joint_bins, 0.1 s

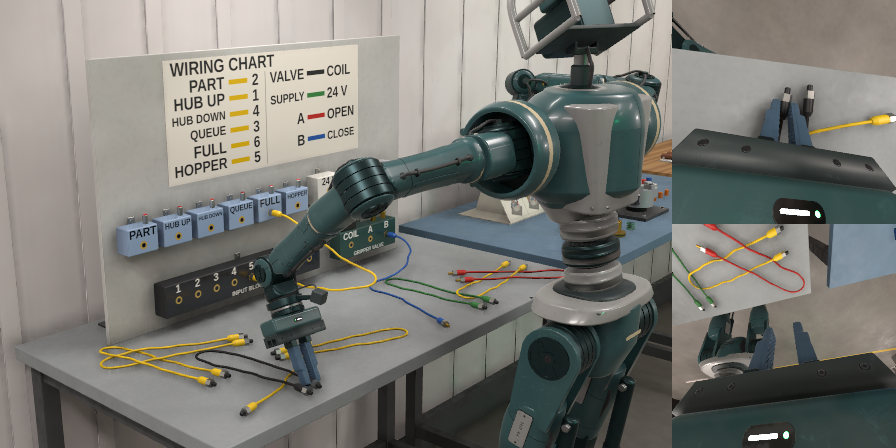R joints 109 75 -99 124 -69 105 -129, 299 -308 275, -26 0 -96, 1 -100 0, 27. L joints 75 79 -115 86 -89 79 1, 253 531 15, -47 5 -88, 10 99 0, 13. Torso joints 493. Base. Camera -848 1623 723, 66 -70 -26, -73 -68 -1

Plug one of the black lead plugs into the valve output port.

128 128 128 128 128 128 128 61 128 128 128 128 128 128 128 1 128 128 128 128
